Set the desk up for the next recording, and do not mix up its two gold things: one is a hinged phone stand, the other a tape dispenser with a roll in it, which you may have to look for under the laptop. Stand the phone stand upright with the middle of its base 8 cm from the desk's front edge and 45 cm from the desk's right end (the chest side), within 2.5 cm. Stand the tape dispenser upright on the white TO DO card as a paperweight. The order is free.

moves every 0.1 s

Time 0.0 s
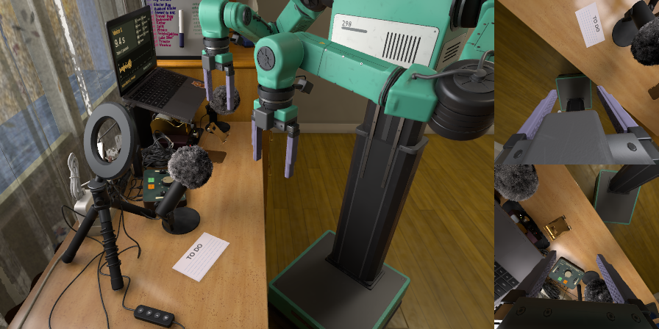C534 R485594465500600500570500429080e531561517 L518599393500600500430500571080e584546358

R501499500 L501499500
R501501501500502500500
R498507505500511500500e502498503
R493516511499525499500e505494508
R488524519499537499500e508491511
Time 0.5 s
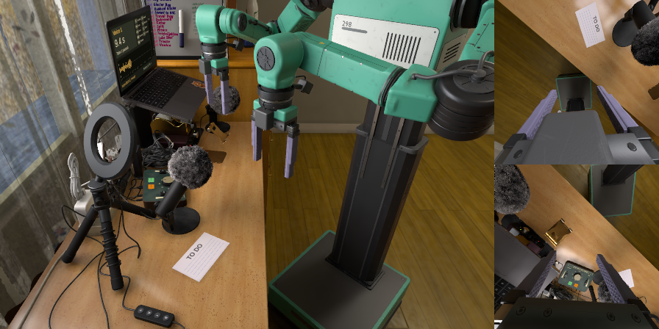C534 R482599469502600499549498413080e532559519 L518599393500600500430500571080e584546358

R486529527500545499500e510489512
R485529532501546500500e510488512
R487524532502540502500e508488511 L502500500
R492516524502529502500e506491508
R497507513501515502500e503496504
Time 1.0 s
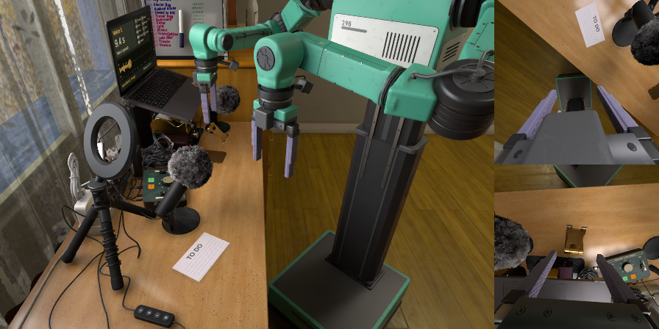C534 R475612484501600500481500402080e537554525 L518599393500600500430500571080e584546358

hold
hold
R501499500500500500500
hold
R501501500 L501497500
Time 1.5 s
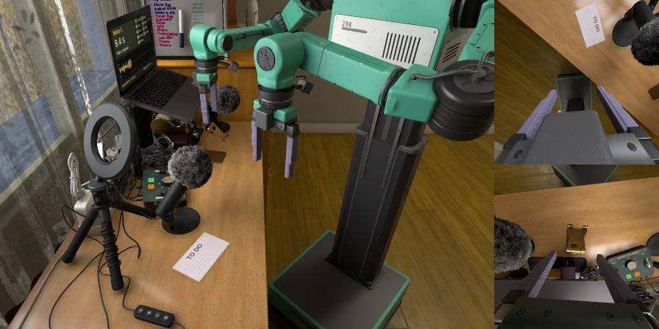C534 R475613484500600500480500402080e537554525 L518599393500600500430500571080e584546358

R501504500500499500500 L501493500
R501510501500498500500 L502486500
R500518501 L502479500
R500522501500499501500 L502479500
R500522501500499501500 L501484501e497489497
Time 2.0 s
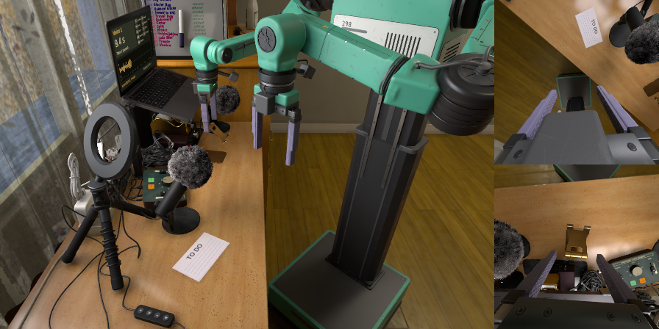C534 R475621484500600500482500402080e537554525 L518590393500600500430500571080e583543358

R501521501500499500500 L501491500e498490497
R501520500 L502496499
R501516500
R501511499
R501507500
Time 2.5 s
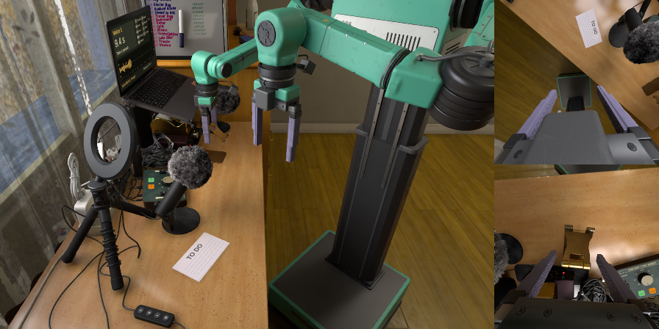C534 R474631484501600500483500401080e536556523 L518589393500600500430500571080e583541357

hold
hold
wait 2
R502499500
R503498500 L502499500
hold
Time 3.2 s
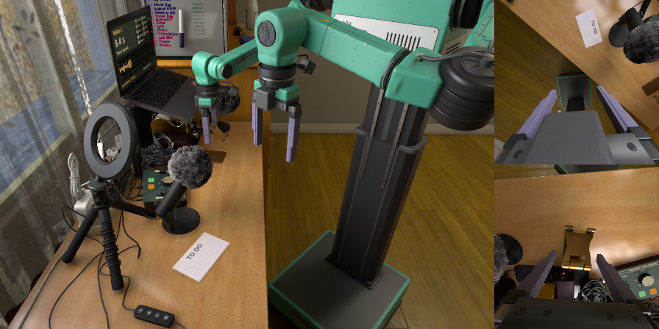C534 R475631484500600500483500401080e536556523 L518589393500600500430500571080e583541357

hold
L502499500
hold
R501499500500500500460
R501499500500500500460
R501499500500500500460
R502499500500500501460
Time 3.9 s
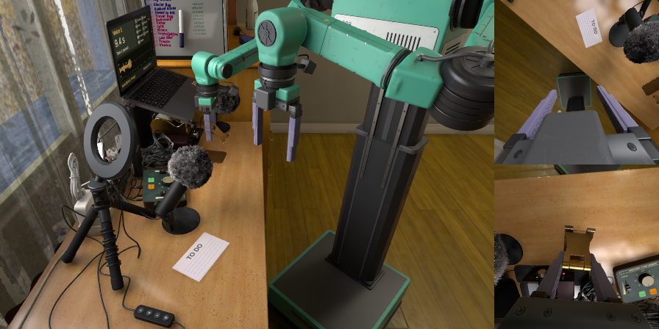C534 R475631484501600500483500402044e536556523 L519589393500600500430500571080e583541357

R502499500500500501490
R501499500500500500490
R501499500500500500490
hold
hold
hold
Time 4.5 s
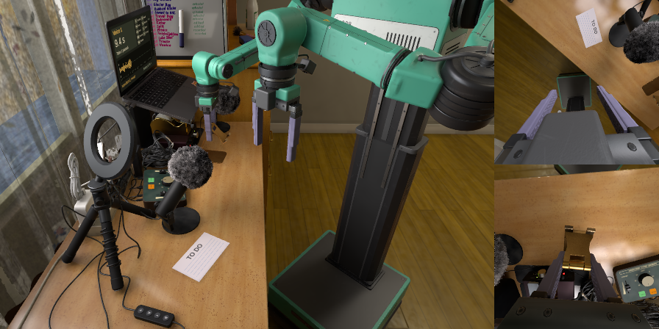C534 R475631485500600500483500402044e537556523 L519589393500600500430500571080e583541357

R502495499
R503490499
R507484496
R510479490500499500500
R515483479500498500500 L502499500
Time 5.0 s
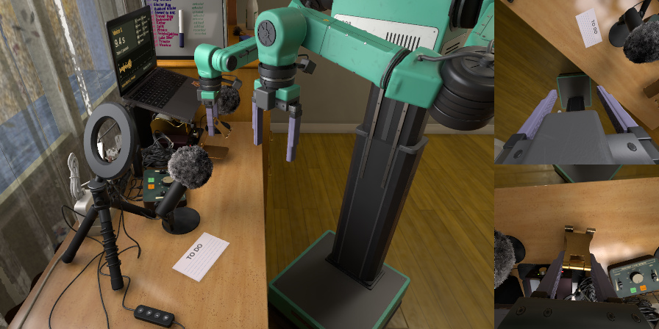C534 R478624481500600500484500401044e538555524 L519589393500600500430500571080e583541357

R519490467500496500500e493500498
R521496461500496500500e489501496
R522498459499496500500e486503493
R522498458499495500500
R522499458499495500500
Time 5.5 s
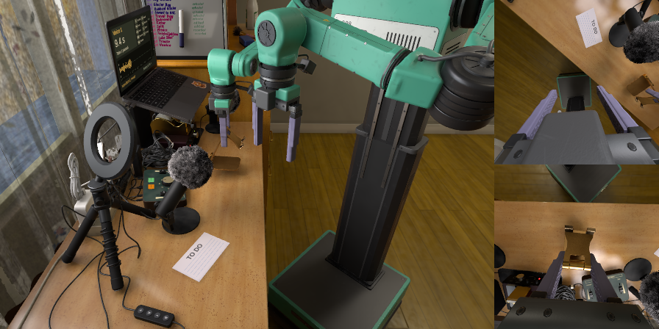C534 R489623460500600501492501400044e532556521 L519589393500600500430500571080e583541357

R521499460499496500500
R520498462499496500500
R518498467499497500500
R514499474499498499500
R510499483499498499500
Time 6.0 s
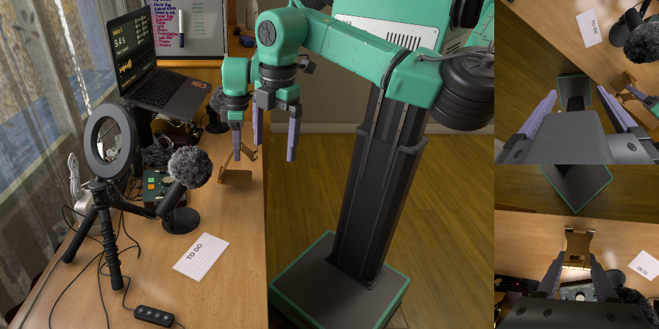C534 R498623442500600500498500400044e525562512 L519589393500600500430500571080e583540357

R507499490
R504499495
hold
hold
R501503500
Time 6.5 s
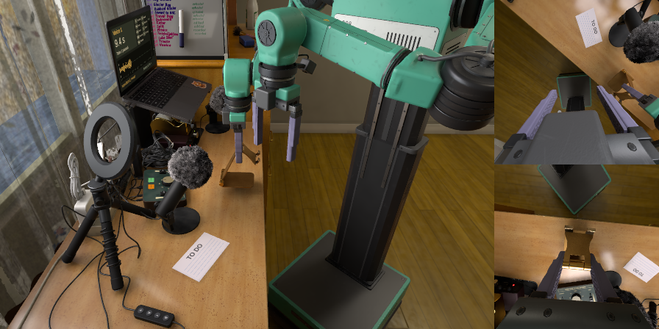C534 R499623440500600500498500400044e524564510 L519589393500600500430500571080e583541357

R501508500
R501513501
R501516501
R501513501
R501508500
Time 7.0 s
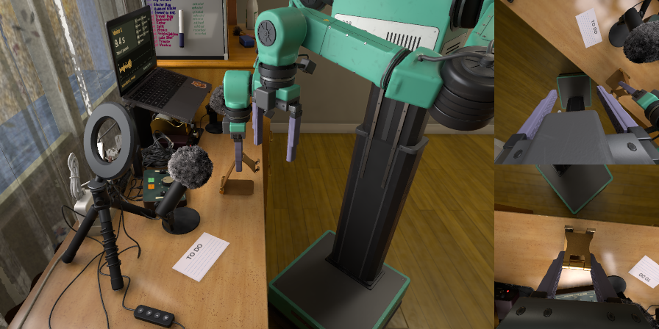C534 R499631441500600500498500400044e525565510 L519589393500600500430500571080e583541357

R502503500
hold
hold
hold
R501500500500500500530
hold
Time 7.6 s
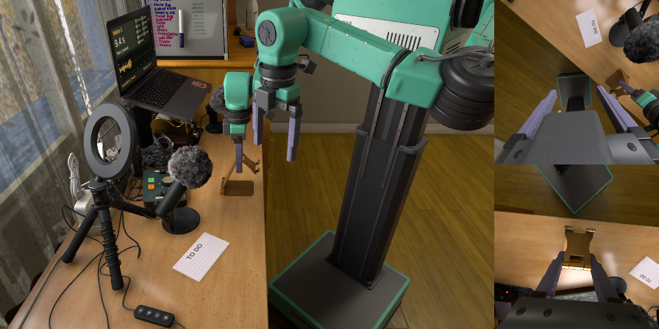C534 R499631440500600500498500400062e526565509 L519589393500600500430500571080e583541357

R501499500
hold
hold
hold
R501494500
R500488500498499502500
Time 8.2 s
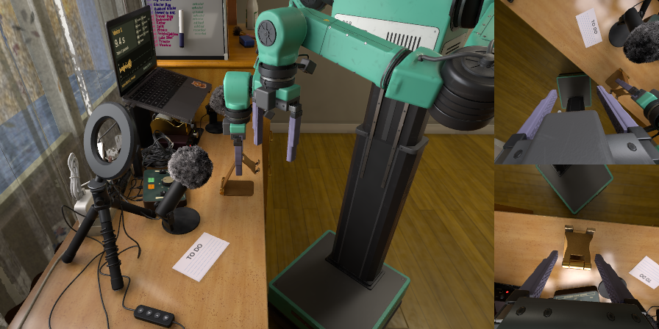C534 R499630440500600500498500400074e525565509 L519589393500600500430500571080e583541357

R492483500492497507500
R484481499486495513500
R479486496479495516500
R476494494473495516500
R478502494470496514500
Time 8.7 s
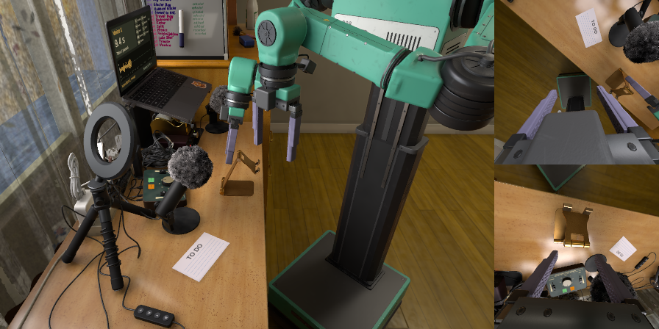C534 R490623439481593468509469405074e535556522 L519589393500600500430500571080e583541357

R482508496469498511500
R487510498468503507500
R490510501467507503500
R491508504467511500500
R492506507469514496500
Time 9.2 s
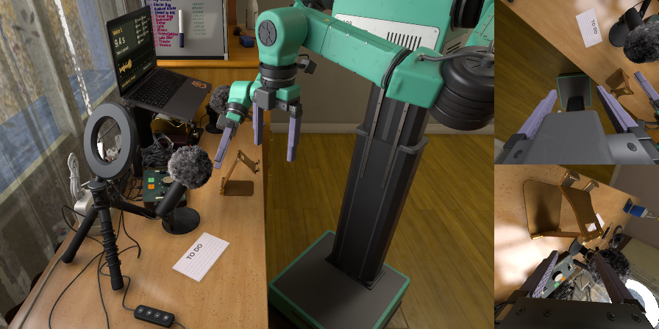C534 R482628438468557424508422438074e542550528 L519589393500600500430500571080e583541357

R493503512471515492500e468491498
R493498516472515490500e478500494
R496495518473515488500e488505493
R498494521473515486500
R498493523473514485500
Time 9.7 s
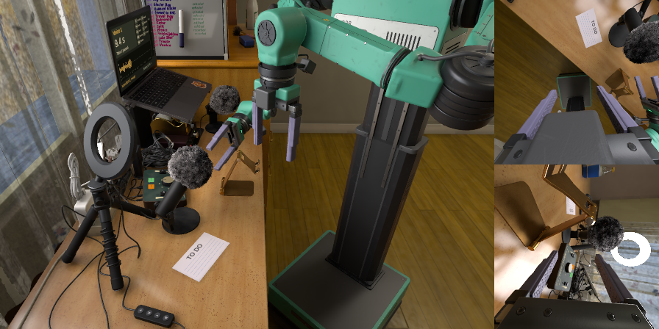C534 R479628447452522415478403487074e531550525 L519589393500600500430500571080e583540357

R498493525474514485500
R497494527475515485500
R497494529475517484500
R497495529475518485500
R496496530476519486500
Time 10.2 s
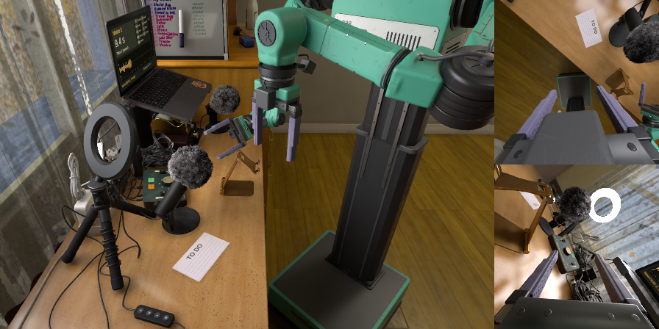C534 R477626462431501427455421542074e537555524 L519589393500600500430500571080e583540357

R494498530477520486500
R493500530478521486500
R493502529480523486500
R492504529481524487500
R491505528481525488500
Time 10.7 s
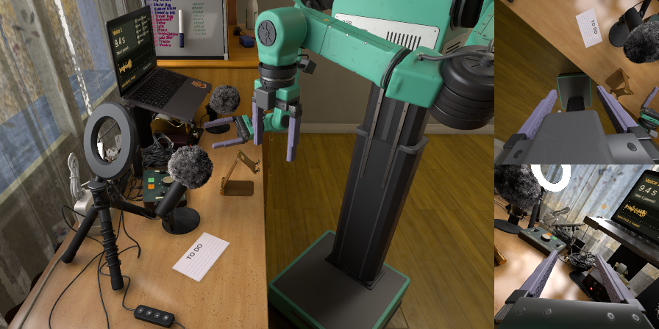C534 R472626479408499462466459584074e545558523 L519589393500600500430500571080e583540357

R490506527482526488500
R489507525484526488500
R488508524485527488500e508504498
R487507522486526488500
R488506519487524488500
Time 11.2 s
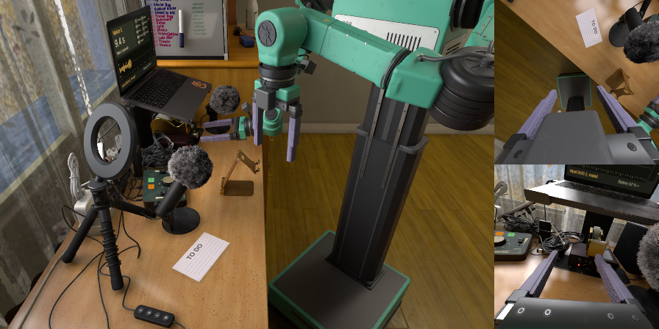C534 R465631492402517508507492599074e551560522 L519589393500600500430500571080e583541357

R491504514490518491500
R495502508494511494500
R498500503
R500499501499501499500
hold
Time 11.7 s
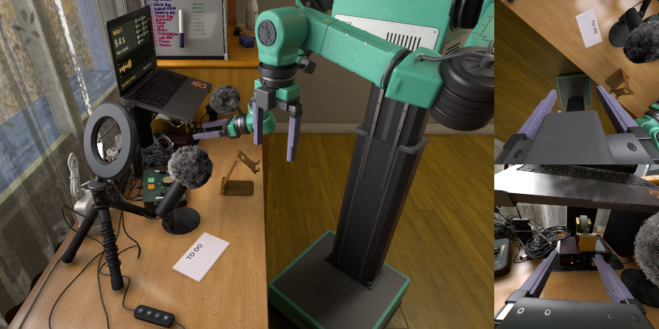C534 R462632497407528524525500597074e551561521 L519589393500600500430500571080e583541357

R501499500
hold
R499500502501501500500
R495500505
R490500509500502501500
R487501511
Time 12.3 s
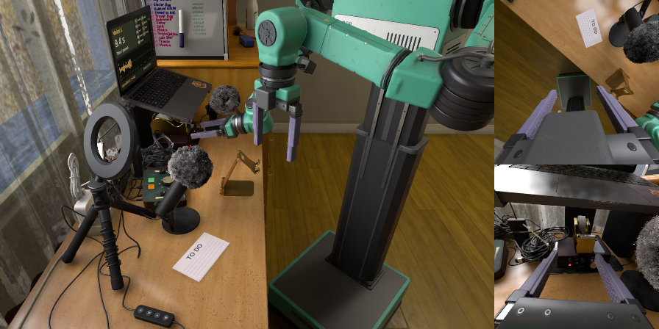C534 R459633499407528526527500596074e550562520 L519589393500600500430500571080e583541357

R486501511500502500500e489500499
R485500511
R485500509
R485500508
R486500506
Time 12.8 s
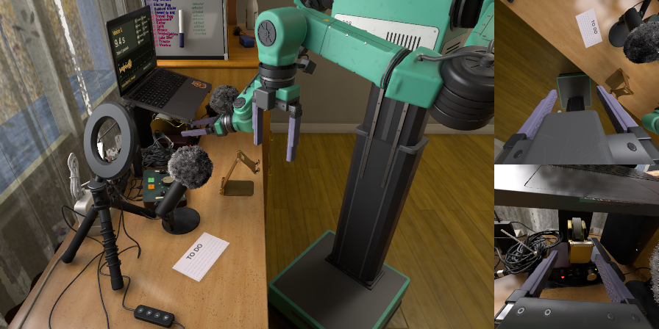C534 R450633504408527528529500596074e545562519 L519589393500600500430500571080e583541357

R486500506
R486500505500499500500
R486500504
R490500503
R493499502500499500500
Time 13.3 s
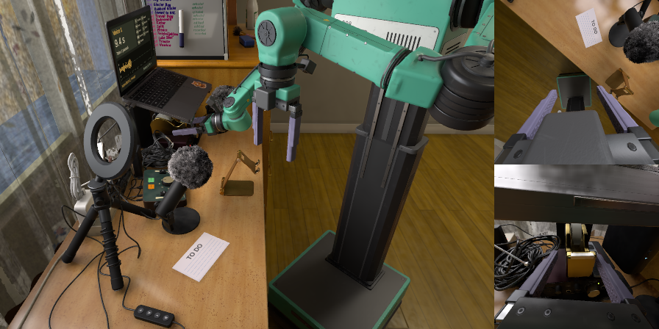C534 R442634507408527527528500596074e541563518 L519589393500600500430500571080e583541357

R497499501
R500499501
hold
hold
R501498497500500500460
R500498494500500500460
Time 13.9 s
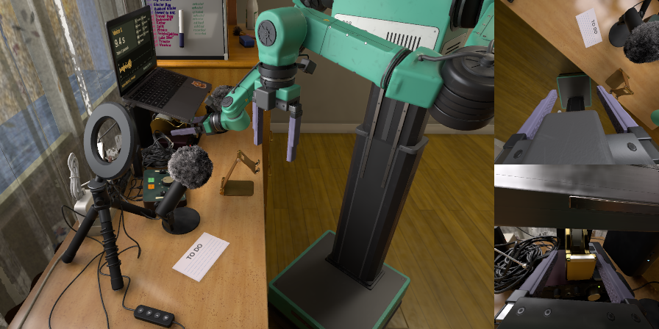C534 R441634507407528526527500596074e540563518 L519589393500600500430500571080e583541357

R501499495499500500460
R501499498500500500460
R502499500500500500490
R501499500500500500490
R501499500500500500490
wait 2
R503496500500501501500
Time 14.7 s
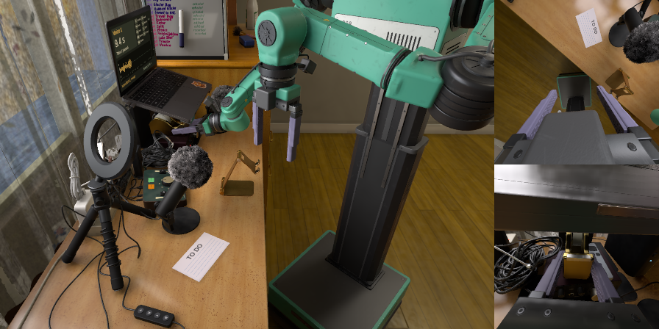C534 R441634505408528526527500596047e540564517 L519589393500600500430500571080e583541357

R505493499
R510490496500501502500e503497503
R517488493501502503500e507498503
R524489490e512499503
R528492489500501502500e515499503
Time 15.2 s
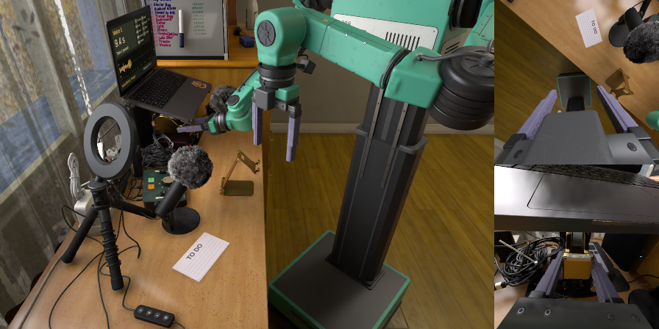C534 R448631503408526529530500595047e544562519 L518589393500600500430500571080e583541357

R531493488e516499502
R531493487e516500501
R528495488501501501500e514500500
R524496489
R517497492500500501500
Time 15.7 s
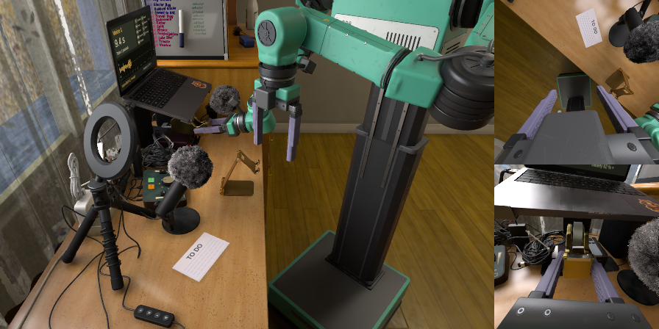C534 R463628496408526530531500595047e552562520 L519589393500600500430500571080e583541357

R511498496
R506498498
hold
hold
hold
R505498498
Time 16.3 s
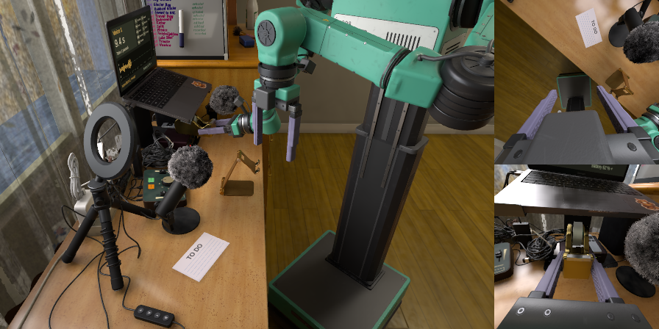C534 R466629495408526530531500595047e554562520 L518589393500600500430500571080e583541357

R511498495
R519499490
R527500485500499502500
R535498478500498501500e513502496
R539495472500497501500e514501496
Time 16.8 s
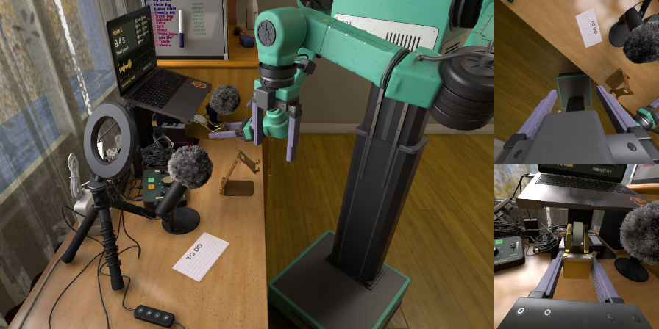C534 R477629488408525529530500595047e559562518 L519589393500600500430500571080e583541357

R539489467501496501500e515500496
R537482464501494501500
R533476462500493501500
R529472461500492501500
R526470459500491501500
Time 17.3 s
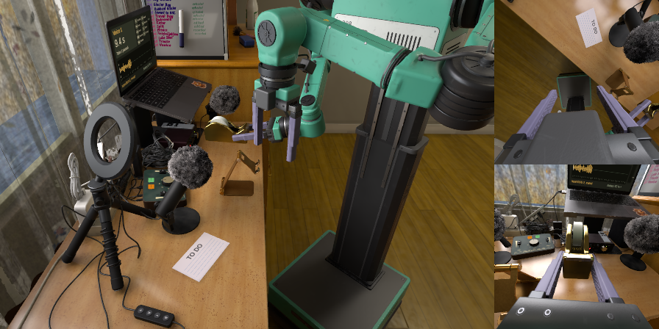C534 R496619469405525518519500598047e567561517 L519589393500600500430500571080e583540357

R523471457500490501500e504500499
R521474454500487501500
R520478451500485501500
R519487447500484501500
R516495444500483501500
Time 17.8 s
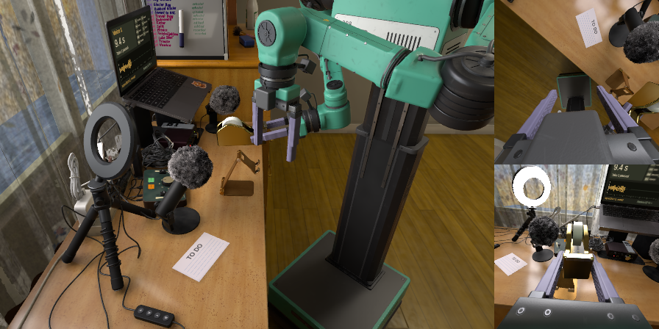C534 R508608443403525495495500600047e569563514 L519589393500600500430500571080e583541357

R513504443500482501500
R508511444500482501500
R501517446500483501500
R494521448500484500500
R485524453500486500500e478518476
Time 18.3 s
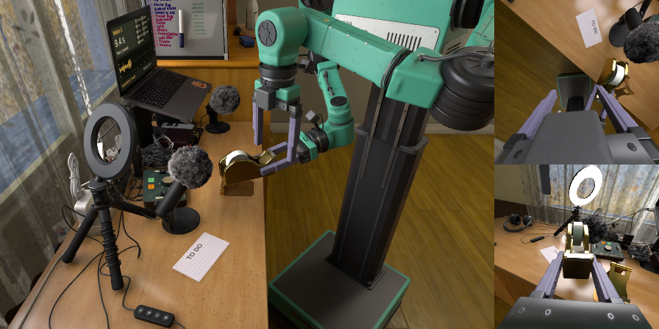C534 R510615413409525466465500594047e564573503 L519589393500600500430500571080e583541357

R478525458500488500500e475517475
R473526462499490501500e475514474
R471525466499491501500
R472523470500491500500
R474521475500492500500
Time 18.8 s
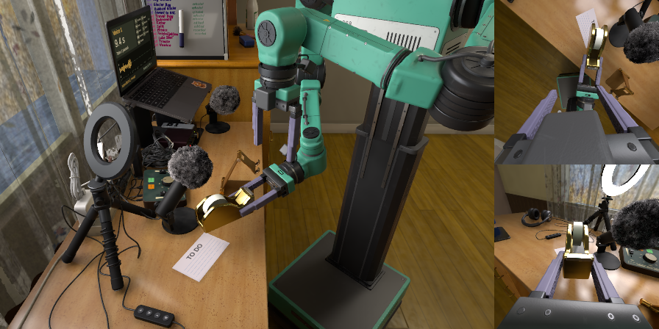C534 R495630393417525449448500585047e551580489 L519589393500600500430500571080e583540357

R477519479500493500500
R481516482500493500500
R484513485499494500500
R486511487499495500500
R488510489500495500500
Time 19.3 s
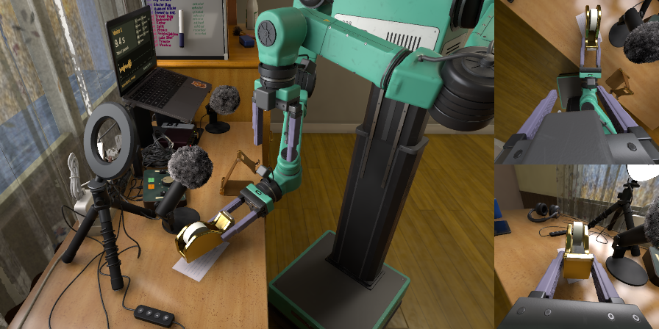C534 R485639383424525440438500578047e543581479 L519589393500600500430500571080e583540357

R491510491500495501500
R495509495
R498508498500499501500
R500506499
R501504500
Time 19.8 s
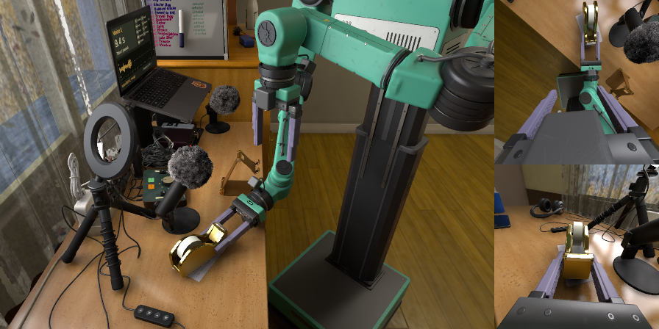C534 R482645379427525436434499575047e539581473 L519589393500600500430500571080e583540357

R501502501499500500500
hold
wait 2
R501499500
hold
hold
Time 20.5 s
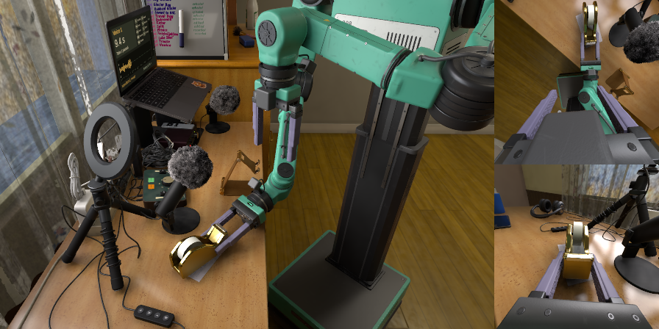C534 R482646379427525436434500575047e539581472 L519589393500600500430500571080e583540357

hold
R500499500500500500527
hold
R501500501
R501500501
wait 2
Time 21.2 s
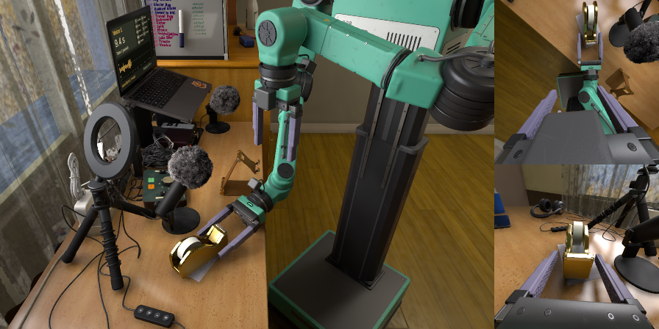C534 R482646379427525436434500575074e539581472 L519589393500600500430500571080e583540357

R501498501
R503497502
R505495505
R510489509
R516484512
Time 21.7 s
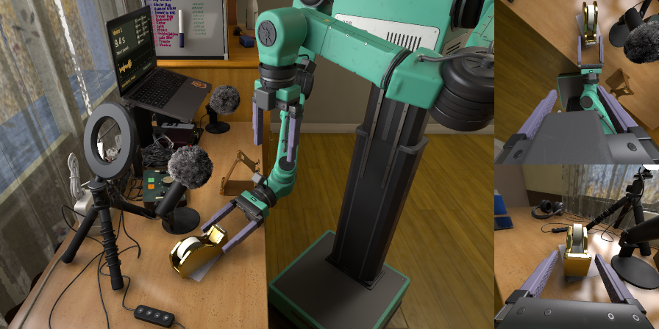C534 R485643382427525436434500575074e541581477 L519589393500600500430500571080e583540357

R520477514
R522471514500500500500
R521471511
R518475509e505495520
R513482506
